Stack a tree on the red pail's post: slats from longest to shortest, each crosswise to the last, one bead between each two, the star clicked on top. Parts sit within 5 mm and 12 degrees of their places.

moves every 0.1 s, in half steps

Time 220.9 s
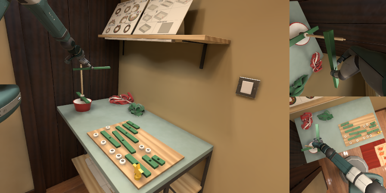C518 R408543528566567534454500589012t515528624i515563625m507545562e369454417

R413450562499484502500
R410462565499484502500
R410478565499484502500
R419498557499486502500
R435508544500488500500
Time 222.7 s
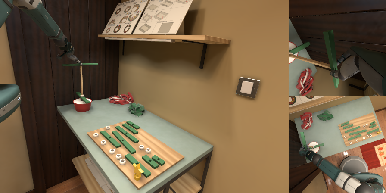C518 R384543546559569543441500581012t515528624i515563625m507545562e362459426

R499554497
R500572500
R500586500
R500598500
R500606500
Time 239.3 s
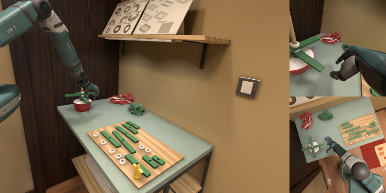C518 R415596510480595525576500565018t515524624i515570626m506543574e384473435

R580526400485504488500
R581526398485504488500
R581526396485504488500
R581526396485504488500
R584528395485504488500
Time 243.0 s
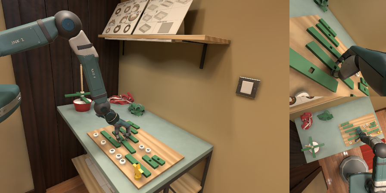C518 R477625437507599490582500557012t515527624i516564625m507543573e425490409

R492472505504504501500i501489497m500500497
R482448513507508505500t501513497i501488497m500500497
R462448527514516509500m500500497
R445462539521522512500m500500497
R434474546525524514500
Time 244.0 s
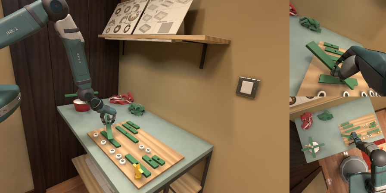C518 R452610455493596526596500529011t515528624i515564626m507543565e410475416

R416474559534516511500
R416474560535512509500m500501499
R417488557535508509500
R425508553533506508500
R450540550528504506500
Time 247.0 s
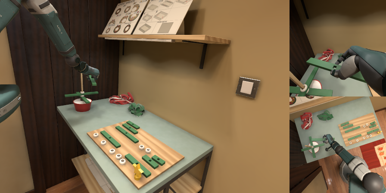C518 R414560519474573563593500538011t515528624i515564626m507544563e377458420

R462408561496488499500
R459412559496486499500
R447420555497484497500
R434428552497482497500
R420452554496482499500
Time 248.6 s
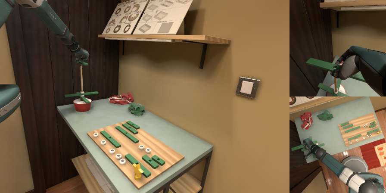C518 R386538546462577552581500559012t514528624i515564625m507545563e367458424

R503532499500504504500
R503540499
R500544500
R501558498
R500576500
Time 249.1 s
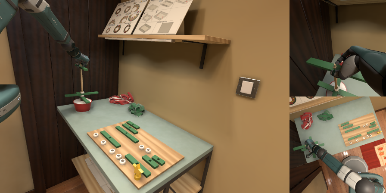C518 R386546545461576553582502558012t515528624i516564626m507545563e368461428

R500596500
R500610500
R500616500
R500614500
R500610500
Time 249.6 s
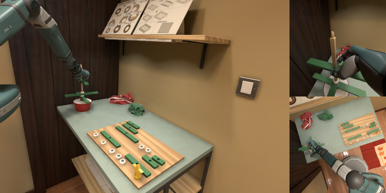C518 R386575546461576553582502558012t515528624i516564626m507545563e371473440

R501600498
R500576500
R502548501
R501522498
hold
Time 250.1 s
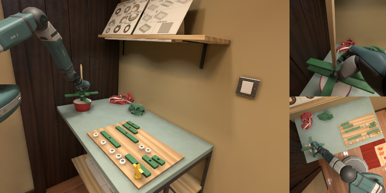C518 R386592545461576553582501558012t515528624i516564625m507545563e372484448

R500502500
hold
Rt501509498i501491498
Rt500503499i500497499
R500502500t500499500i500501500
Rt500497500i500503500
Rt500495500i500505500
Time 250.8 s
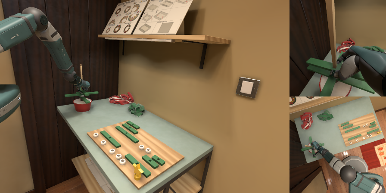C518 R386593545461576553582502558015t515526625i516566626m507545563e372484448

Rt500494500i500507500m500499505
Rt500496500i500505500m500498507
Rt500499500m500498507
Rm499500506
Rm499500505
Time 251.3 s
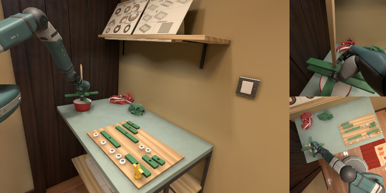C518 R386593546461576553582502558021t515522625i515572626m506543571e373484448

hold
Rm500500502
hold
R504498495t500499500i499501500
R517484477500504500500
R533470452501506498500
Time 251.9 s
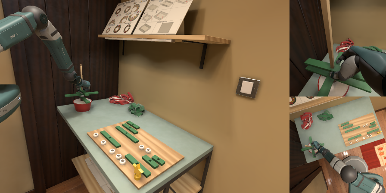C518 R389591543462576553583501556022t515521625i515573626m506543574e373482447

R545460429501510498500t500499500
R555460416501512498500
R557476404498514499500
R556496395498514499500
R552518389497514497500
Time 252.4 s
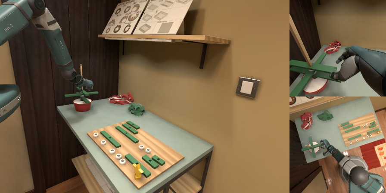C518 R402585519470576557588500547023t515521625i515573626m506543574e378470435

R549536386495514496500
R547546385494516498500
R549548386494516498500
R547548385494518498500
R547548385494518498500
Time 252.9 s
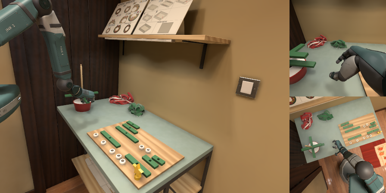C518 R414596490479579557594500534023t515521625i515573626m506543574e387470431

R547548385494520498500
R548548383494522500500
R548548383494524500500
R548548383494524498500
R547548385494526498500
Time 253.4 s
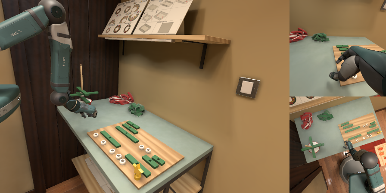C518 R426608461492582557599500515023t515521625i515573626m506543574e403478428

R547544390494526500500
R539538406494522500500
R528528429496516499500
R517516461498510499500
hold
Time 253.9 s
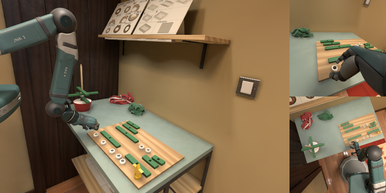C518 R433616444500584555600500500023t515521625i515573626m506543574e416486421

hold
hold
hold
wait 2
R517510506
R530522511500502500500
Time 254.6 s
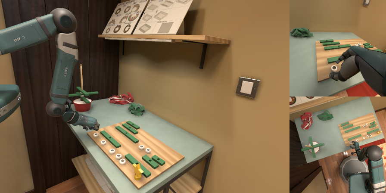C518 R434616444500584555600500500023t515521625i515573626m506543574e416487421

R528532510
R517534506
R507534503
R503530499
R501518498
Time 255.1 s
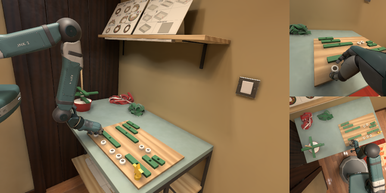C518 R438625446500584555600500499023t515521625i515573626m506543574e420495422

hold
R500500500
hold
Rt500506500i500494500
hold
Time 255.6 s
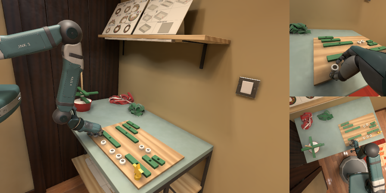C518 R438626446500584555600500499019t515523625i515571626m506543574e420496422

Ri500493500
Rt500505500i500493500
Rt500505500i500493500
Rt500501499i500497499
Rt500505498i501494498m500500499
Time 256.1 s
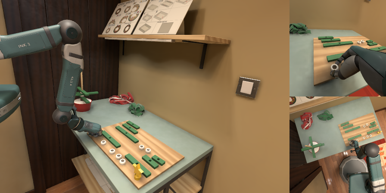C518 R438625446501584555600500499013t515526625i515565626m506543574e420496422

Rt501510497i502490496m500500497
R500496500t501513497i502488497
R499470504500498500500m500500497
R493440514500496500500i501490497m500500497
R480424537500488500500m500500497
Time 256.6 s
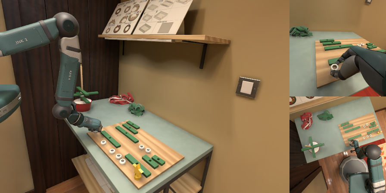C518 R437618448499584555600500501011t515528624i515564625m506544570e417490422

R468422563500482500500m500500497
R462424580500478500500
R459424583500478500500m500500497
R457422582500478500500
R456422584500478500500
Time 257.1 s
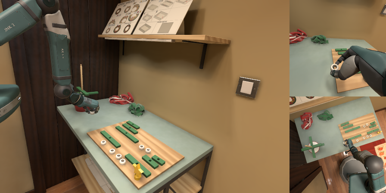C518 R427598467489584553598500520011t515528624i515564625m506544566e399470422

R456424584500478500500m500500497
R456424584500480500500
R456422584502480501500
R454424583502482501500m500501499
R454424583500482500500
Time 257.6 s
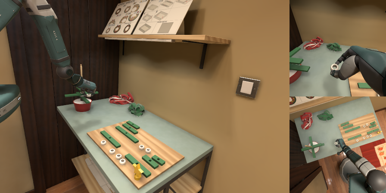C518 R417579488480584551593500537012t515528624i515564625m507544563e382458417

R456424584500482500500
R457422582500484500500
R455422581500484500500
R455422581500484500500
R457424582500486500500
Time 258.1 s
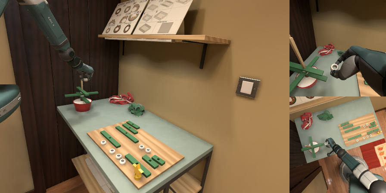C518 R406559508473584547587500550012t515528624i515564625m507545563e372452412

R457424582502486501500
R454424583502486501500
R455424581500486500500
R454426583500488500500
R452440589500488500500
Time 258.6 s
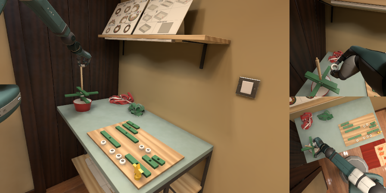C518 R395540529468584543580500560012t515528624i515564625m507545563e368452414

R451458593502488501500
R453484585502488501500
R462502567502492501500
R480508537
R491504512502498501500
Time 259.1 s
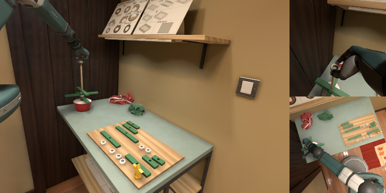C518 R386537546464584541576500565012t515528624i515564625m507545563e367458425

R498500499
hold
R500500500
hold
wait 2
R503516499
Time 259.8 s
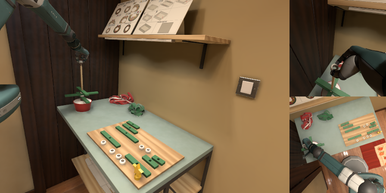C518 R386537546464584541576500565012t515528624i515564625m507545563e367458425

R504532500499502502500
R504542500
R502544501500500500500
R501554498
R501568498
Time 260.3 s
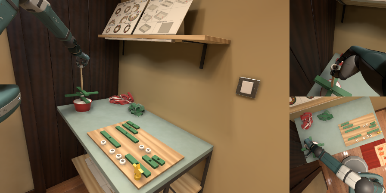C518 R387548546464584541576500565012t515528624i515564625m507545563e368461429

R500588500
R500602500
R500610500
R501612498
R501606498
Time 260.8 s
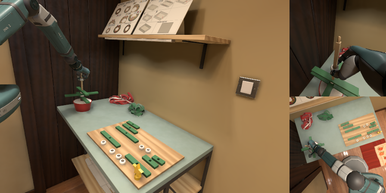C518 R386573546464584541576500565012t515528624i515564625m507545563e370472439

R501594498
R501570498
R503546499
R502520501
hold
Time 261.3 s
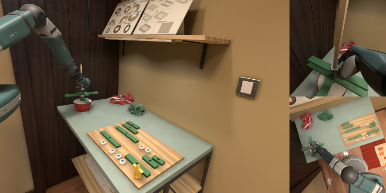C518 R387589546464584541576500565012t515528624i515564625m507545563e372481446

R501502498
hold
Rt500509498i501492498
Rt500503499i501497499
Rt500499500i500501500
Rt500497500i500503500
Rt500495500i500505500
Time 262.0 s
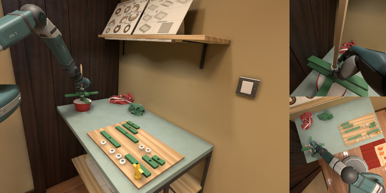C518 R387590546464584541576500565015t516525624i515566625m507545563e372481446

Rt500495500i500506500m500499505
Rt500497500m500498507
Rm500499509
hold
Rm500501504
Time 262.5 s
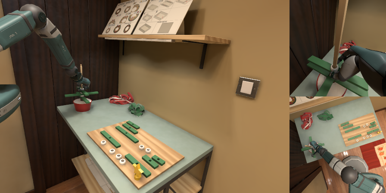C518 R387590546464584541576500565021t516522624i515572625m507543572e372481446

Rm500500502
Rm500500502
hold
R501496496t500499500i500501500
R515484482500502500500
R530470464500506500500
R548466445497508497500
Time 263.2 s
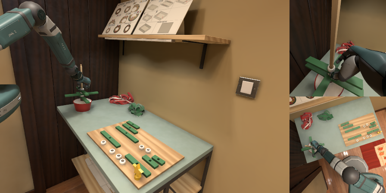C518 R389587542465584542577500564022t515521624i515573625m507543574e373478444

R562474431493508495500
R577494420488506491500
R586512412483504487500
R592522408481502487500
R592524408481500487500
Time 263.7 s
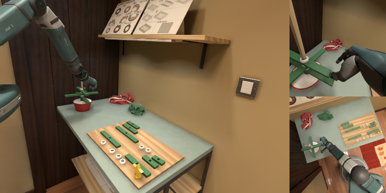C518 R409586522474590535580500560022t515521624i515573625m507543574e380470434

R592526408482500485500
R594528407481500487500
R594532407481500487500
R594532409481498487500
R592536408481498487500
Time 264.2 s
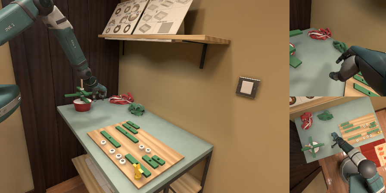C518 R432594498485597520580500560022t515521624i515573625m507543574e391470428

R592538408481498487500
R592542408481496487500
R592542408482496485500
R590546408482496485500
R589548409484496486500
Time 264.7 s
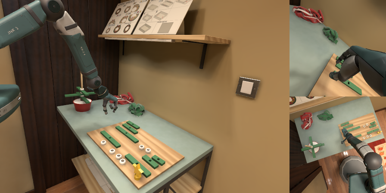C518 R454604475496600504578500563022t515521624i515573625m507543574e405475422

R588548411484496486500
R585546414484496486500
R570538428487496489500
R551528444490496492500
R529514468493498495500
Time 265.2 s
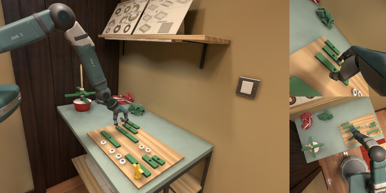C518 R473615456507599492576500565022t515521624i515573625m507543574e417484417

hold
hold
hold
R501500498
hold
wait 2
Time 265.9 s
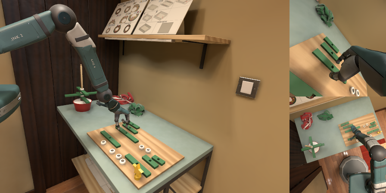C518 R475616454507599491575500566022t515521624i515573625m507543574e418484416

R516512504
R531522509500502500500
R531532509
R517534506
R506534502
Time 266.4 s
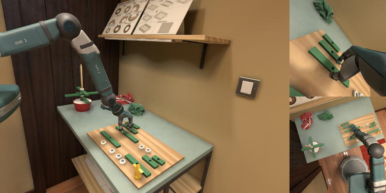C518 R480622456507599491576501565022t515521624i515573625m507543574e421491417

R502530501
R500520500
hold
R500500500
hold
Rt500505500i500496500
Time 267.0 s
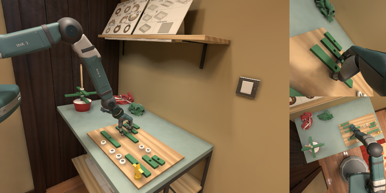C518 R480626456507599491576500565022t515521624i515573625m507543574e422494418

hold
Ri500496500
Rt500504500i500496500
Rt500504500i500496500
Ri500496500
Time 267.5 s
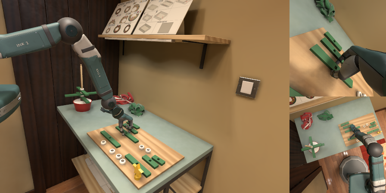C518 R480625456507599491576500565014t516526624i515568625m507543574e422494418

Rt500504500i500496500
Rt500502500i500498500
Rt500506498i501494498m500500498
Rt500510497i501490497m500500497
R500496500t500511497i501489497m500500497
R495474502499496497500i501489497m500500497
R488452508497490497500t501511497m500500497
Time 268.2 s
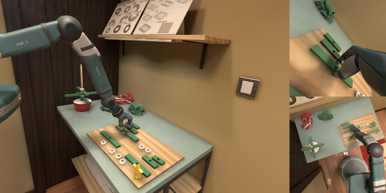C518 R479622456509599491575500566011t515529624i515565625m507544571e422493418

R479456516492480493500m500500497
R470474523489472489500m500500497
R465488525488468487500
R464490527488468485500m500500497
R462490527489468483500
